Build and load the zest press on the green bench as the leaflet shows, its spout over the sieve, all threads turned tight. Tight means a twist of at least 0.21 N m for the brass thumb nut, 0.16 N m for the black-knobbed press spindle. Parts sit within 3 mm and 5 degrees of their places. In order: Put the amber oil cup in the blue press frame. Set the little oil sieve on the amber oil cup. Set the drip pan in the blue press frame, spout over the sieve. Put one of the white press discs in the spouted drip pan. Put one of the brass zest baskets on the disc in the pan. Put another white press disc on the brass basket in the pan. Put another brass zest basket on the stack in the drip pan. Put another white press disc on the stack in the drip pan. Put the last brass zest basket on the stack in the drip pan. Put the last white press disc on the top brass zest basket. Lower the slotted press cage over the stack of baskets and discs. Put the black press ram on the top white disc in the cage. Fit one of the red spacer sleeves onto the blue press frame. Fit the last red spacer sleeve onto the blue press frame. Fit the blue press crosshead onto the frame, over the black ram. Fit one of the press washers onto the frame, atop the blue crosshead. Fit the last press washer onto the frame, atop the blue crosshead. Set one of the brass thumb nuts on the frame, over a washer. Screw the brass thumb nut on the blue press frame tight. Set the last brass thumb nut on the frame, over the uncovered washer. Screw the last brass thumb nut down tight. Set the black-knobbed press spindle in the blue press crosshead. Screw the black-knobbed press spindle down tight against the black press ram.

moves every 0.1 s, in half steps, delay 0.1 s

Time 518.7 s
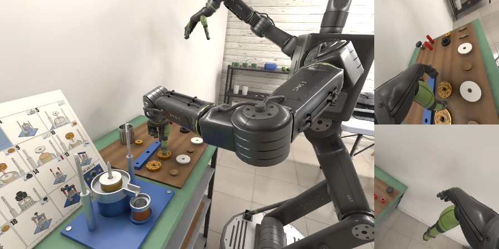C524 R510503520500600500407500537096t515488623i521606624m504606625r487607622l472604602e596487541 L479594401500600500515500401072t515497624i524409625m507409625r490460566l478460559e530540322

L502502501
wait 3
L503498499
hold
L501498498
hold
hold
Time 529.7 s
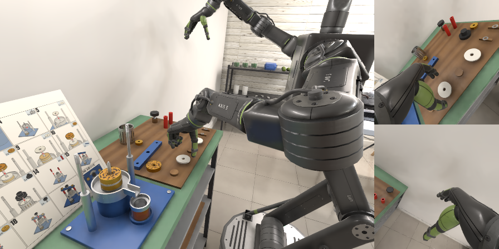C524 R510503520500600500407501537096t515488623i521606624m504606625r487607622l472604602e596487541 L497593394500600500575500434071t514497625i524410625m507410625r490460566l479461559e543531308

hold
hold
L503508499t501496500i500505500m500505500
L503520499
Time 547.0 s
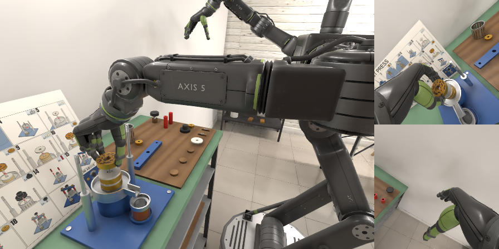C524 R510503520500600500407500537096t515488623i521606624m504606625r487607622l472604602e596488541 L454568343497600499590502456042t514484624i524427626m506426625r490457556l478458551e546516304

L502524501
L502520501
L504510500
Lt502485498
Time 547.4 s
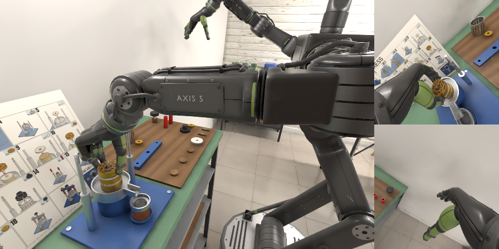C524 R509503520500600500407501537096t515488623i521606624m504606625r487607622l472604602e596488541 L453574343497600499590502456042t514484624i524427626m506426625r490457556l478458551e546516304

hold
hold
L502498501t501489499i499506499m500506499
Lt500496500i500502500m500502500
Lt500501500i500499500m500499500
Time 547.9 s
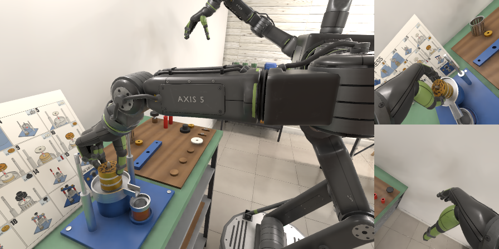C524 R510503520500600500407500537096t515488623i521606624m504606625r487607622l472604602e596488541 L453574343497600499590502456043t515485624i524427626m506426625r490457556l478458551e546516304

Lt500503500i500497500m500496500
Lt500505500i500495500m500495500
Lt500507500i500489500m500491500r500502504l500501501
Lt500503500i500492500l501502505
Lm500496500r500502507l500501504
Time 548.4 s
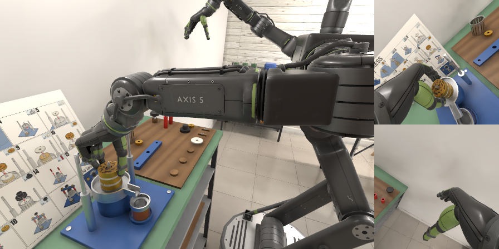C524 R509503520500600500407501537096t515488623i521606624m504606625r487607622l472604602e596488541 L453574343497600499590502456058t515491624i524418626m506419625r490458558l478459552e546517304

Lr500500504l500501503
Lr500500504l500500502
Lr500500502
Lr500500502l501500502
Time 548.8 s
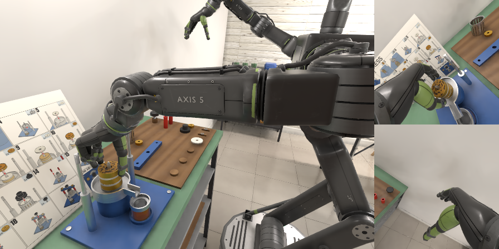C524 R510503520500600500407501537096t515488623i521606624m504606625r487607622l472604602e596488541 L453574343497600499590502456060t515491624i524416626m506416625r490459564l478460556e546517304

Lr500500502
L503492502t500505500i500494500m500494500l500500502
L503470502t500506500m500493500r500501501
L504442505500502500500e501488503
L508418518m500498500l501501501e498484503
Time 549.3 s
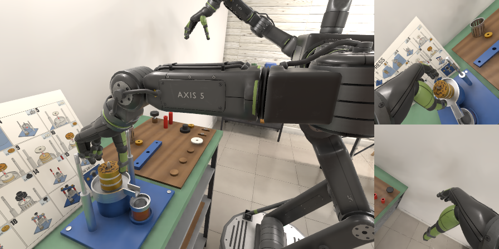C524 R510503520501600500407501537096t515488623i521606624m504606625r487607622l472604602e596487541 L454568343497600499589502455071t514496624i524411626m506410625r490460566l478460559e546515304

L514410536500504500500e493484508
L526434566498510499500e489488507
L535468590499512497500e485492510
L537506599501512498500e481496512
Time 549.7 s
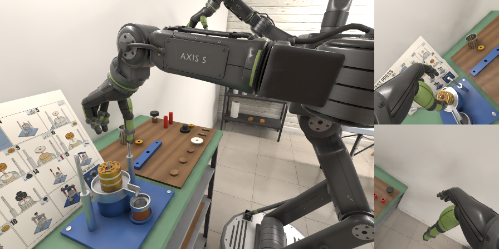C524 R510503520500600500407501537096t515488623i521606624m504606625r487607622l472604602e596488541 L458555356498600499587502450072t514497624i524410626m506410625r490460566l479461560e545513305

L537530599501512498500e480496514
L541538596500512500500e476496516
L544538595500512500500e475494518
L550540592501514498500e471498522
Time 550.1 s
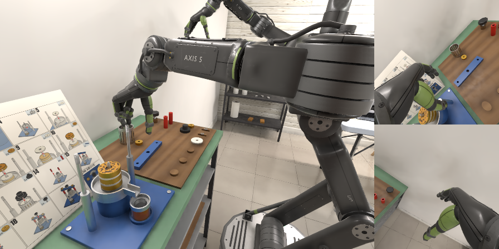C524 R509503520501600500407501537096t515488623i521606624m504606625r487607622l472604602e596488541 L465561374498600499583501444072t514497624i524410626m506410625r490460566l479461560e541512307

L554540590501514498500
L559540586500512500500
L563538586500512500500
L568538582501512498500
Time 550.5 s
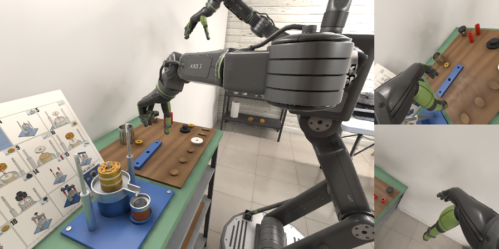C524 R510503520500600500407500537096t515488623i521606624m504606625r487607622l472604602e596488541 L478572396499600499576500435072t514497624i524410626m506410625r490460566l479461560e533513314

L571538577501512498500
L573538573500514500500e465506535
L576536573500514500500e462506540
L578536572501512498500e460514548
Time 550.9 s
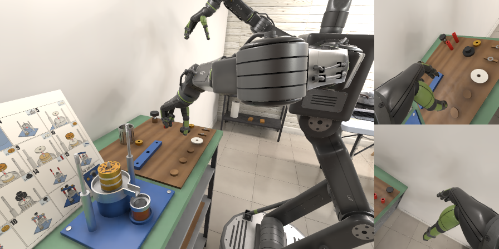C524 R510503520500600500407501537096t515488623i521606624m504606625r487607622l472604602e596488541 L494580413499600499569500428072t514497624i524410626m506410625r490460566l479461560e526514322

L578536569501512498500e459518554
L570536562500510500500
L559534553502510501500
L536532533
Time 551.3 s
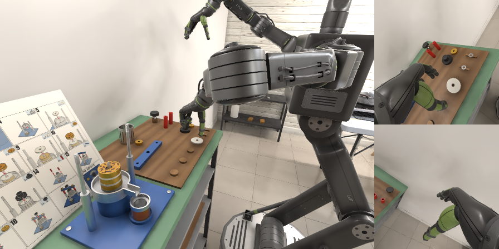C524 R510503520500600500407501537096t515488623i521606624m504606625r487607622l472604602e596488541 L509589427500600500563500422072t514497624i524410626m506410625r490460566l479461560e518520334

L518528513500502500500
L506516501
hold
hold
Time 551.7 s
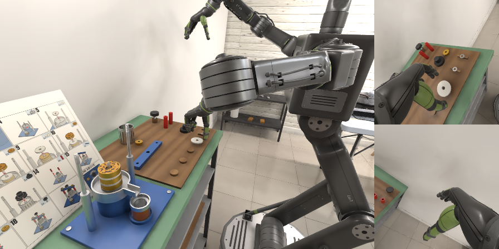C524 R510503520500600500407500537096t515488623i521606624m504606625r487607622l472604602e596488541 L511593428500600500562500422072t514497624i524410626m506410625r490460566l479461560e517522336

hold
hold
L499508502t501494500i500504500m500505500
L500520504
L501526503t500494500m500505500
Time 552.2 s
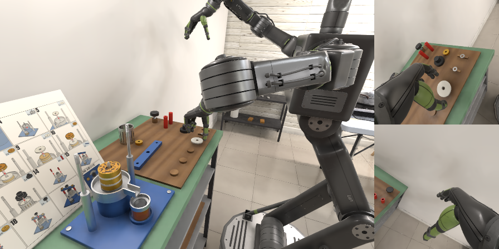C524 R510503520500600500407500537096t515488623i521606624m504606625r487607622l472604602e596488541 L510595429500600500562500422064t515493624i524413626m506413625r490460566l479461560e516524337

L500526500t500495500i500504500m500505500
L502522501t500495500i500504500m500505500
L503516499t500496500i500504500m500505500
L503508499t500496500i500505500m500505500
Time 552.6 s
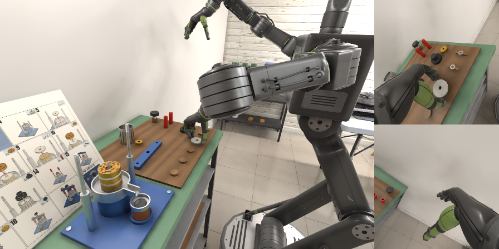C524 R510503520500600500407501537096t515488623i521606624m504606625r487607622l472604602e596488541 L510600429500600500562500422054t515487624i524418626m506419625r490460566l479461560e516527338

Lt500496500i500505500m500505500
Lt500496500i500505500m500505500
Lt500496500i500505500m500505500
Lt500501500i500506500m501500500
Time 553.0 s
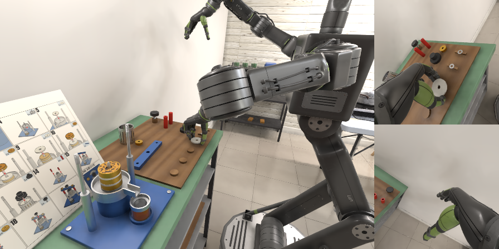C524 R510503520500600500407501537096t515488623i521606624m504606625r487607622l472604602e596488541 L510601429500600500562500422046t515484624i524423626m506424625r490460566l479461560e516527338

Lt500499500i500501500m500501500
Lt500493499i500502499m500503499r500500499l500499499
Lt501487499i499504499m500506499r500500497l500500497
Lt501486498i499506499m500506498
